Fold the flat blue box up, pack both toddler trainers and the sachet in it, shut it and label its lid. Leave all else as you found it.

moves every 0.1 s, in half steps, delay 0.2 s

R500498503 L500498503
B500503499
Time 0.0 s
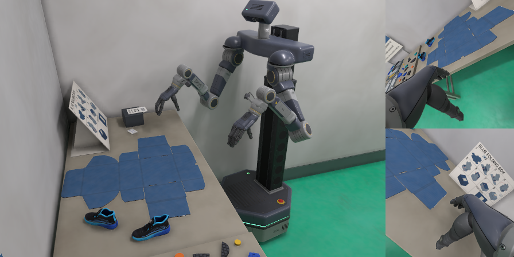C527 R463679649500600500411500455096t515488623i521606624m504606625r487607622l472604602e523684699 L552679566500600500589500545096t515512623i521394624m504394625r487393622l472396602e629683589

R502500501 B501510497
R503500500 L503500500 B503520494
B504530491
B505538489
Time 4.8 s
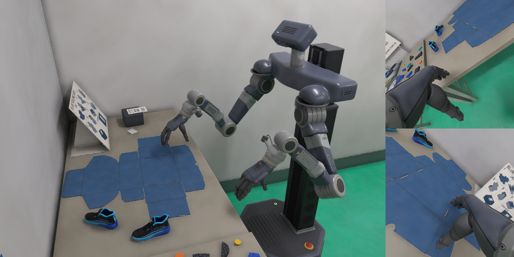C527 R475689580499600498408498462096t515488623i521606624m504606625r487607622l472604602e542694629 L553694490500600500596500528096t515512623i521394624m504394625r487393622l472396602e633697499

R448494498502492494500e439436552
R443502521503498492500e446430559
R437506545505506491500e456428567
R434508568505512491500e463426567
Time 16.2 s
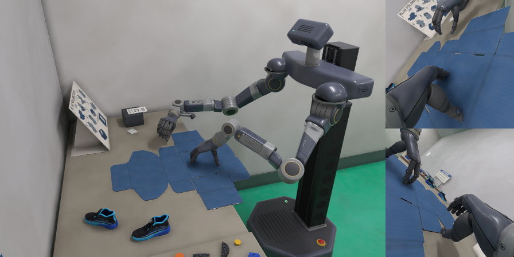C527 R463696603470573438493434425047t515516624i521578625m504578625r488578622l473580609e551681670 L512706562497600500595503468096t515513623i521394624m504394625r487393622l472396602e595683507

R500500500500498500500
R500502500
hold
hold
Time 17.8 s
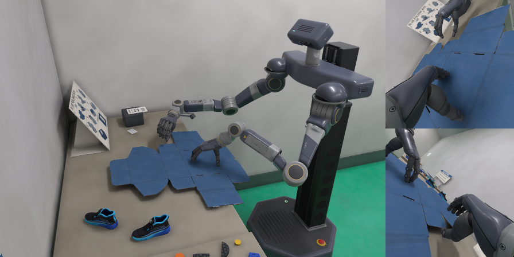C527 R463696603470573438494434425047t515516624i521578625m504578625r488578622l473580609e550681669 L513706562481598494593516467096t515512622i521394624m504393626r487393622l472396602e601688507

R498506470 Lm501502500
R498502476503502500500 L498518496501500496500
R504494482506502502500e499496504 L496520495503500487500
R507488485506500505500t501505500e498494509 L495520496506498479500
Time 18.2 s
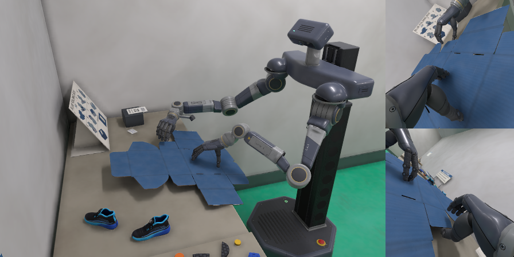C527 R462697599470573438493434425049t515514624i521578625m504578625r488578622l473580609e550681667 L513706562475597493592521467096t515513622i521394624m503393625r487393622l472396602e603690507

R504490482506500505500e498496503 L495522496508498476500
R504496478508500503500t503507500 L496524495508500476500t502495501m502502501
R504496475506500502500t503508500 L499526494507500478500
R507490468508500503500t504508500 L502526497505500484500
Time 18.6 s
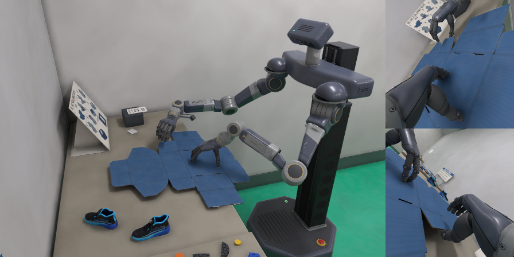C527 R462695596468575442494438422052t513511624i521578625m504578625r488578622l473580609e549680668 L512706562488599496594510468096t514513622i521394624m503393625r487393622l472396602e598686507

R513474454512500504500t503507500 L504526498m501503502
R516466444515502504500 L504526498502500494500
R518472438516502499500
R518486435515502497500t502502500 Lm501504503
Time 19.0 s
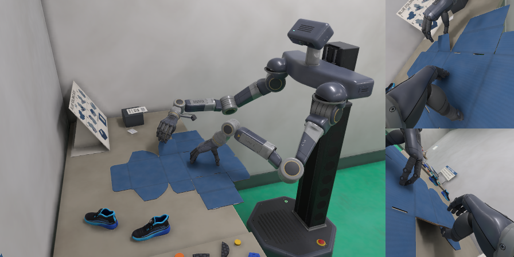C527 R464693589466578448495443418046t515517624i521578625m504578625r488578622l473580609e548679667 L512706562498600500595502468096t515512622i521394624m504392624r487393622l472396602e595683507

R516498434512500497500e482478478
R516510437510500500500t501501500e486484476 Lt501495501m501505502
R516524444508500499500t501501500e491494473 Lm501505502
R515536448508500499500e493500469
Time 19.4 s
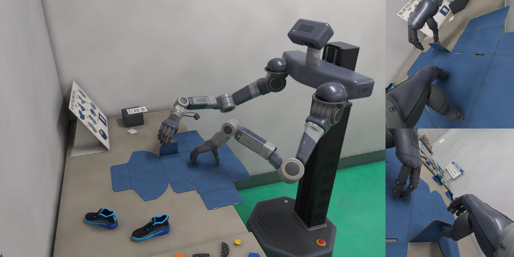C527 R467689576466584457494453412045t516518624i521578625m504578625r488578622l473580609e544674663 L512706562497600500595503468096t516512622i521394624m504393625r487393622l472396602e595684507

R510550457508500499500t500501500e498504470
R508546471507500498500t501500500
R503524487t500499500
R500506497
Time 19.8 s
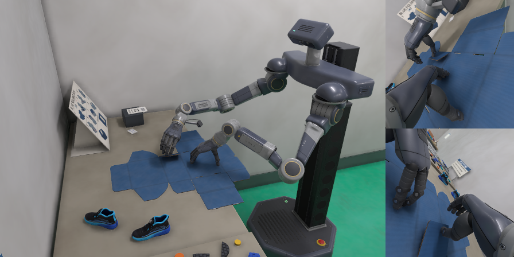C527 R470697564467587463494459409045t516518625i521578625m504578625r488578622l473580609e543673657 L512706562497600500595503468096t516512622i521394624m504393625r487393622l472396602e595684507

hold
Rt499499500 Lt500495501m500506502
Rt499498500
hold
R498502503t499498500 Lm500506503
Rt499498500
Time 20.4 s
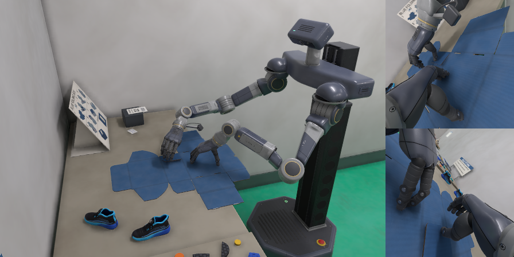C527 R471700563468588465493461408046t516517624i521578625m504578625r488578622l473580609e543674656 L512706562497600501595503468096t516512622i521394624m504393625r487393622l472396602e595684507

hold
Lm501507502
Rt500498500
hold
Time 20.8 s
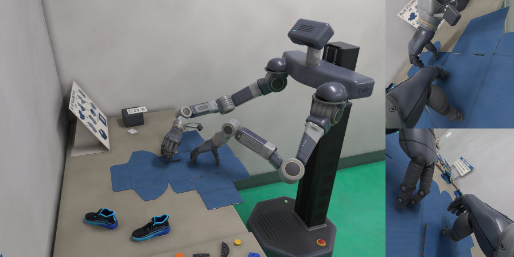C527 R471700563468588465493461408047t515516624i521578625m504578625r488578622l473580609e543674656 L512706562497600501595503468096t515512622i521394624m504393625r487393622l472396602e595684507

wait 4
Lt500495501
Rt501499500
hold
R494480518496500502500t501500500 Lm500508502
R486450545490500503500
R482440569487500500500 Lt499495501
R483448583487500500500
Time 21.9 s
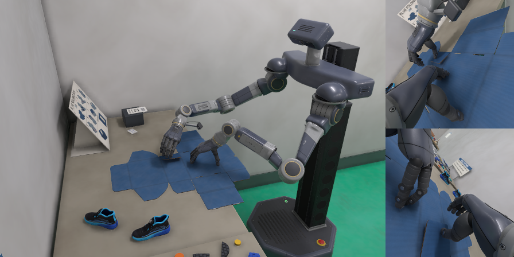C527 R470697566467587463494459409048t515515624i521578625m504578625r488578622l473580609e543674657 L512706562497600501595503468096t515512622i521394624m504393625r487393622l472396602e595684507

R495456588487500500500e517506553 Lm501508502
R512458585487498497500t500501500e523510558
R541472568487498497500e538528555
R572496544487500497500e559552548
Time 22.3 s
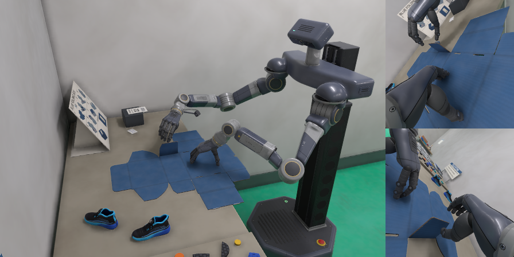C527 R468685584466582454494450414048t515515624i521578625m504578625r488578622l473580609e546675667 L512706562497600501595503468096t515513622i521394624m504393625r487393622l472396602e595684507

R590516527488500496500e573564539 L504512498
R595520521488498496500e579566529 L504490498m501508503
R596520519488498496500e584564519 L491478495499506494500t500496501
R599518519488500496500e592562508 L471474488500512500500t500502501m501504501
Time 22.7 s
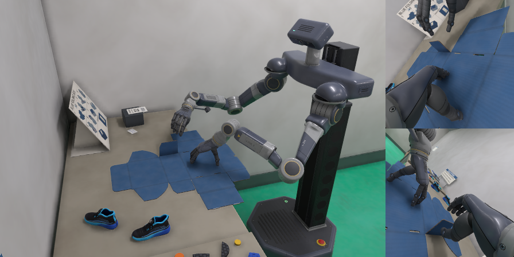C527 R484684593468578446493441419047t515516624i521578625m504578625r488578622l473580609e558685678 L512706562498600500595502468096t515509623i521394624m504394625r487393622l472396602e595683507

R602518519488498496500e598560495 L458480485502516501500m500495498
R602520519488498496500e603556481 L452490483502518501500t500504500m499493498
R599522519488498496500 L449496484500518503500m499494498
R599522519490498497500 L449496484502518504500
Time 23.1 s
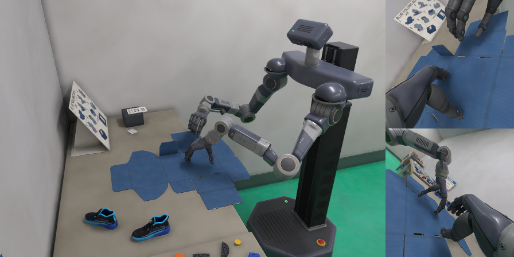C527 R506688597470573439492434425047t515516624i521578625m504578625r488578622l473580609e579699680 L505702560499600501591501459096t515510623i521394624m505398627r487393622l472396602e590678507

R593520517490498497500 L457502487500516503500
R583518514491498495500 L470512489500510503500
R576516513492498497500 L478520493502508501500
R577516515492498497500e558494335 L489526494
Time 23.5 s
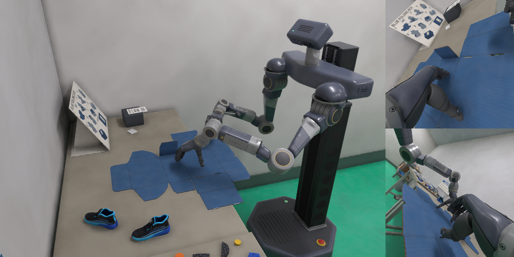C527 R526692601471568432491428432047t515516624i521578625m504578625r488578622l473580609e605711666 L494702557498600501585503447096t515512623i521394624m504394625r487393622l472396602e584673509

R583522514492498497500e550476351 L501534496499502502500
R575544505492496497500e549470398 L505528496
R551572494e545472439 L507522498t500499500m500499500
R518568484
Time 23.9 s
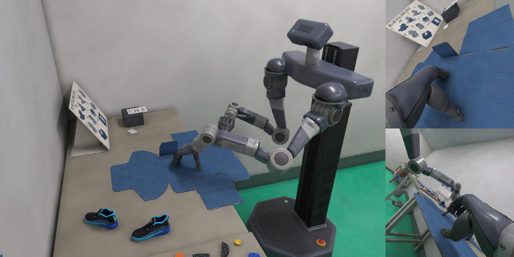C527 R543696604471563428490423437047t515516624i521578625m504578625r488578622l473580609e619710630 L492706556496600502583504445096t515513623i521394624m504394625r487393622l472396602e584674511

R487534477500498497500 Lt501500500
R470510477 L505522496501500498500
R467502477
R477500484501500498500 Lm500499501
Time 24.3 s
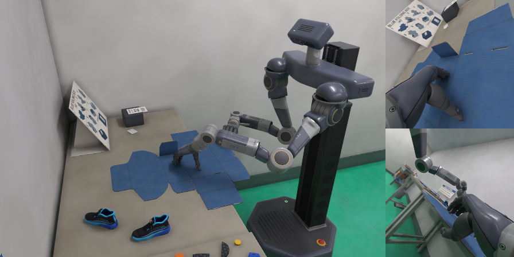C527 R545706601473562426490422438047t515516624i521578625m504578625r488578622l473580609e625706623 L492706556496600502583504445096t515513623i521394624m504394625r487393622l472396602e584674511

R491500493 Lt501499500
hold
hold
R498494499500498500500t499501500
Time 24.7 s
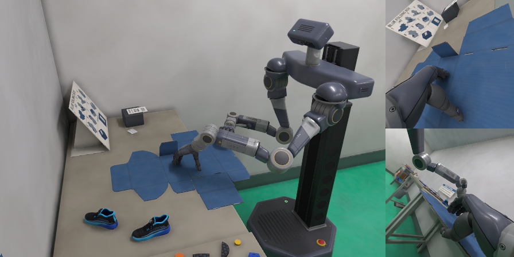C527 R541706598474563427489422438048t516515624i521578625m504578625r488578622l473580609e623708628 L492706556496600502583504445096t515512623i521394624m504394625r487393622l472396602e584674511

R495470496505492496500
R491448495511486493500t498501500 Lt501500500
R485442491516484492500 Lt501502499
R479448488520486490500t497503500 Lt501504499
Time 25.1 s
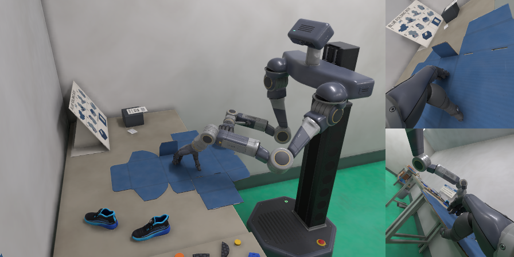C527 R540702598478565428490425435049t517514624i521578625m504578625r488578622l473580609e621709632 L492706556496600502583504445096t515512623i521394624m504394625r487393622l472396602e584674511

R471452485523484490500t496504500e386486650 Lt501505498
R462454481523482493500t496505500e361464620
R453456476525486494500
R447464474525490494500t496505499 Lt502503498
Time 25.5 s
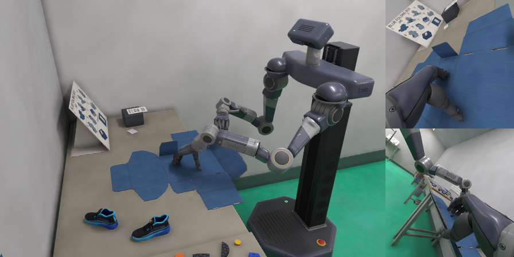C527 R535691595492578437494437423050t516514625i521578625m504578625r488578622l473580609e603711663 L492706556496600502583504445096t515513622i521394624m504394625r487393622l472396602e584674511

R442472473522494497500t497505499 Lm501497501
R440480473518498499500t498506499
R437490477514500501500 Lt501504499
R436500478510500503500 Lt501504499m500496500
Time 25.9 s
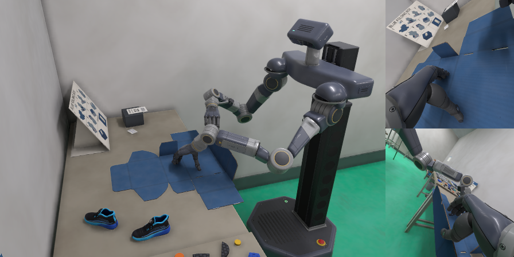C527 R524684591499588452498452412049t514514624i521578625m504578625r488578622l473580609e573697677 L491706556495600502583505445096t515513621i521394624m504395626r487393622l472396602e584674511

R438512479509502502500t498507500
R439522481509502502500
R454522484507500501500e471476488 Lm500497499
R481512492
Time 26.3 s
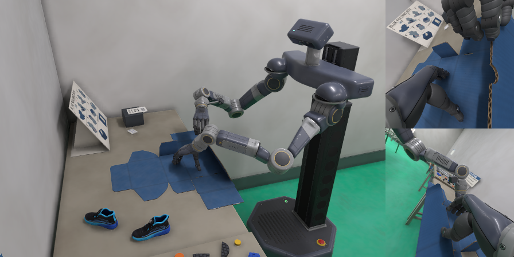C527 R510685586499591460497460409045t516518624i521578625m504578625r488578622l473580609e559688674 L492706556495600502583505445096t515513622i521394624m504394626r487393622l472396602e584674511

Rt496501499
Rt496500499
R500502500t497498500
R512494507499500502500
